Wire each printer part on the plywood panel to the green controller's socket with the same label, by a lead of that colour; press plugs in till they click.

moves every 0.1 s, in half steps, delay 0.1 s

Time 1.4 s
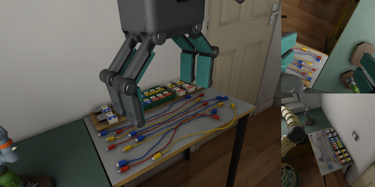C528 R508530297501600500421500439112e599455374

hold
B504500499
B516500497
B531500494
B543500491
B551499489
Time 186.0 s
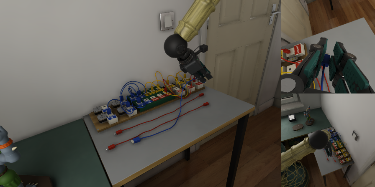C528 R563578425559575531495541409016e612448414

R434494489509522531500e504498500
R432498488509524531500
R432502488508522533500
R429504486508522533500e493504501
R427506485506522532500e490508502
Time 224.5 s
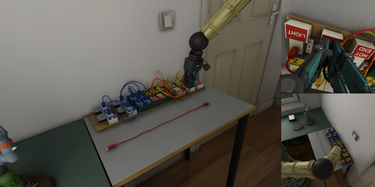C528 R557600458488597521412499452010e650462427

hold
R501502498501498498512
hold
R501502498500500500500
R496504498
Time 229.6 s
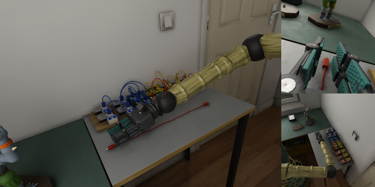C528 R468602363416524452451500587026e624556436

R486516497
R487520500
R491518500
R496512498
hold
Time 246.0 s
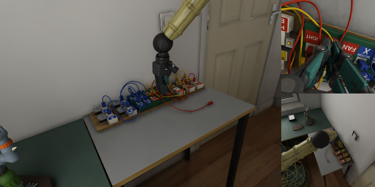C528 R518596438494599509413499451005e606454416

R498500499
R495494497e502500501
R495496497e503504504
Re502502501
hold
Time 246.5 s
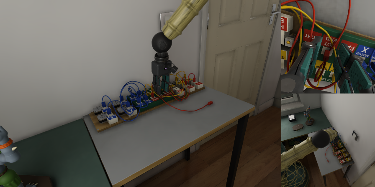C528 R517595438495599509412500452034e606454416

hold
hold
hold
R501500498500500500483
hold
R500502500
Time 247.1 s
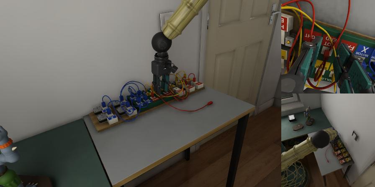C528 R517595437495599509412500452028e606454416

hold
R500506500
R500512500
R500518500
R500518500
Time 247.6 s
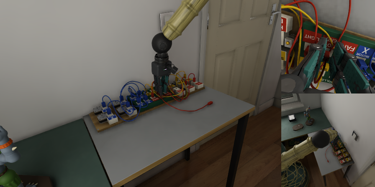C528 R517597437495599509412500452017e604455416

R500514500
hold
hold
R499500497500500500483
hold
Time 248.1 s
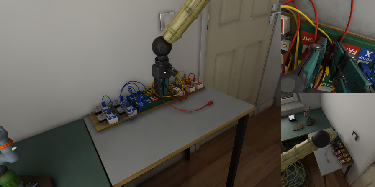C528 R517599438495599509412500452017e603456416

R500500500
hold
R502498501
R502492501
R502484501500496500500
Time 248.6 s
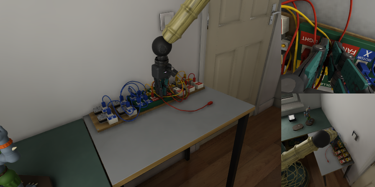C528 R517599437494599509412499452010e604456416

R501484498500484500500
R498490495503472499500
R496500489501464498500e517514515
R496504487500462500500e521518520
R498502490499462502500e524518519
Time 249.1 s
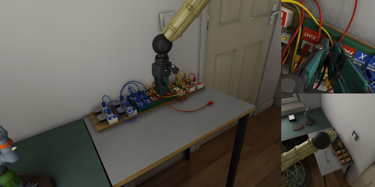C528 R516597436493599508425500434010e608458419

R501498494500464500500e523518516
R504498506500468500500
R511500519500472500500
R511500522500482500500
R510498516500494500500
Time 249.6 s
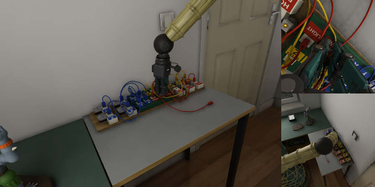C528 R518597437491599505448500415010e615462424

R504498509
hold
hold
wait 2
R499498497
R497498496
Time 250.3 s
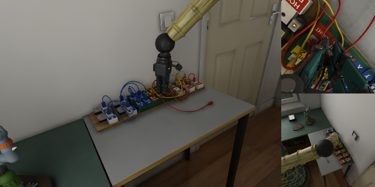C528 R519597439491599505449500414010e616463424

R497502496
R498508499
R500514500
R500516500498500499500
R501512498
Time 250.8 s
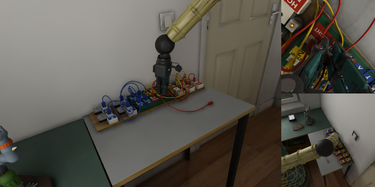C528 R518599439491599505448500414010e615463424

R501508498499500497500
hold
R501506498
hold
R501512498
R501516498
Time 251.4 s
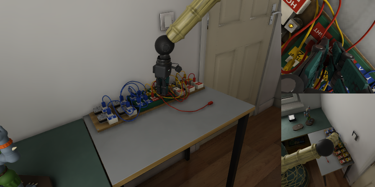C528 R518599439491599505448500414010e614463424

R501522498497500496500
R501526498e493524510
hold
R501524498
R501512498497500496500
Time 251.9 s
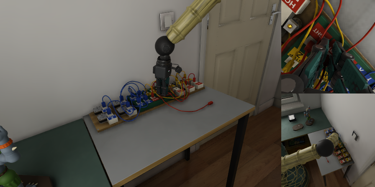C528 R518600439491599505448500414010e614465425

R501502498498500499500
R501500498500500500500
hold
hold
R501500498498500499512
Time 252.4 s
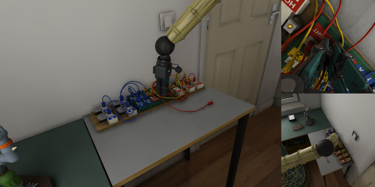C528 R518600439491599506448500414010e614464424

hold
hold
hold
R500496500
R504476497502498496500
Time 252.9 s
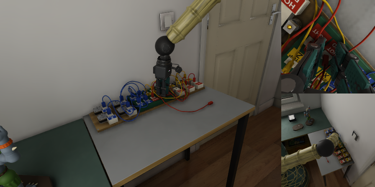C528 R519600439491599505448499414022e615464424

R506450492503496490500
R511420488502494483500e508456479
R514402485501492480500e511450474
R516396481501488476500e504444466
R518402473501486471500e490446461
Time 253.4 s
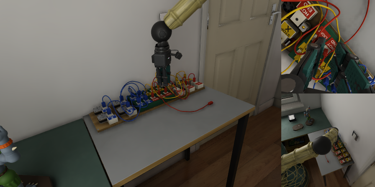C528 R521582436503600506453507412023e616455420

R516422463503484468500e474456462
R517448457501482467500
R522478457499480466500
R529498461500480464500
R538512465498480463500
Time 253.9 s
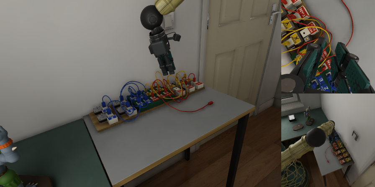C528 R527567427529595510472519406023e610444411

R546520472498478465500e461504489
R555526481498478468500e470510494
R559530485498478468500
R564532485497478467500
R563532487498478468500
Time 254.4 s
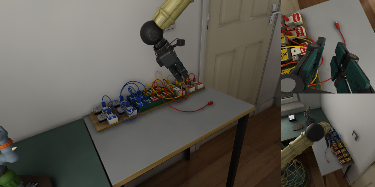C528 R542574420556581518501521402023e598445406

R566536489498478468500e468514497
R564536488498478470500e467518499
R564536490498480468500e463520497
R562536489498478468500e454524493
R555538490498478468500e448530492
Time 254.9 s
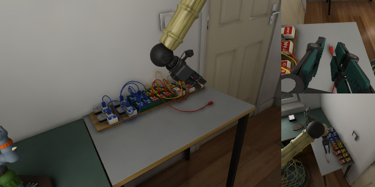C528 R558583418571564529524517404023e591449406

R548538493501480467503e442538491
R538544497501480467500e435550491
R526544502503480468500e428556488
R512546506503482468500e424566486
R502548510504482466500e421574482
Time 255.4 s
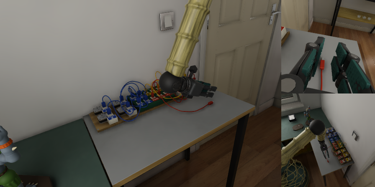C528 R569595417581539545546506412026e571463403

R496542512506486471500
R496532507504490479500
R498516504503494490500
hold
hold
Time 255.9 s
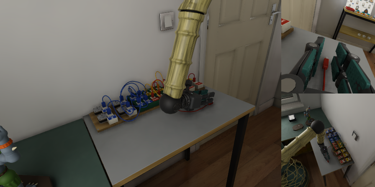C528 R568602419582524552554500416026e560475400

hold
R504506500
R511512501
R513516500500502500500
R513518500
R507516499
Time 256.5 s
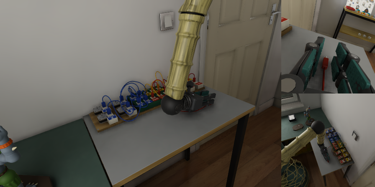C528 R570604419582524552553500416026e560476400

R503512499e501514507
R500506500
hold
hold
hold
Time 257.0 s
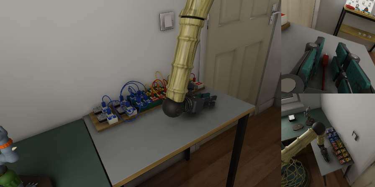C528 R571607419582524552553500415026e560479401

R498500499500500500474
hold
hold
hold
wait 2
R502490501499502502500
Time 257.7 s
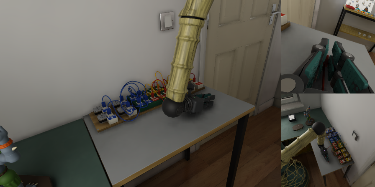C528 R571607419582524552553500415010e560479401

R502476501499504506500
R501466503499510515500
R497462505499516524500e559444521
R495466509499520529500
R492474512499524529500
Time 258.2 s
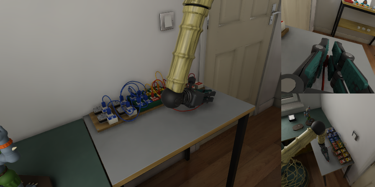C528 R571600420582536544545506411010e571467405

R491482513502524528500
R489486512503524529500
R490486511505524530500
R489488508506526528500e556478522
R488490510507526526500e553482520
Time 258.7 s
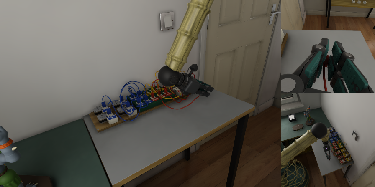C528 R568596423578556528521518404010e586459410

R488492510507526526500e548484516
R488492510510526525500e546482512
R487492507511524526500e545482509
R487492507511524526500
R487494507510526525500
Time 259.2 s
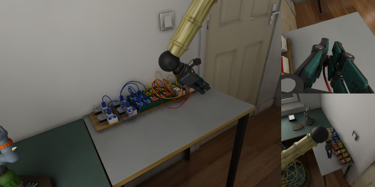C528 R565594426569571517495527404010e596455413

R486494506510526525500
R485494508512526524500
R487494507512526524500
R485494508511524526500e542486506
R485496508511524526500e542488506
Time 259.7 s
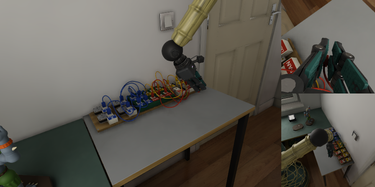C528 R561592428553585510463533413010e608450414

R485498508511524526500e535486502
R484496510511524526500e534484499
R484496510511524526500e532484498
R484498510513522527500e532486498
R480498512512520529500e530484498
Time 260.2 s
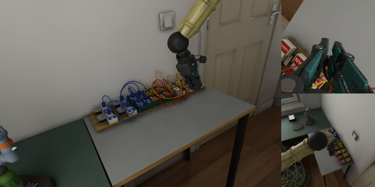C528 R557592430535593509440530426010e615447414

R479498514511520530500e530484495
R479500514510520530500e527486496
R479504519510518530500e524490497
R477506527511516532500e521492499
R471514539510516534500e515502505
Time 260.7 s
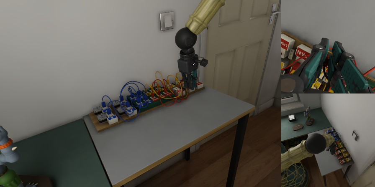C528 R552592434512598515421518442010e622443413

R464522558508514533500e506516514
R463524564507510526500e502526519
R469516556505504516500e502526519
R481506537503502508500e501518512
Re498506504
